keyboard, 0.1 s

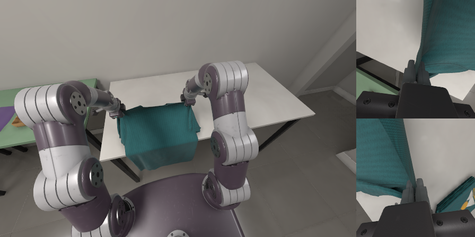R 51 574 569, -10 91 41, -20 -42 89, 6. L -330 573 481, -10 91 41, 21 42 -88, 7. Base. Camera 1565, 0 79 61, 100 0 0

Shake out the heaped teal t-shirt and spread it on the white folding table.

R> a3 f7 w11 i1 x2 L> a2 f7 w12 i1 x2
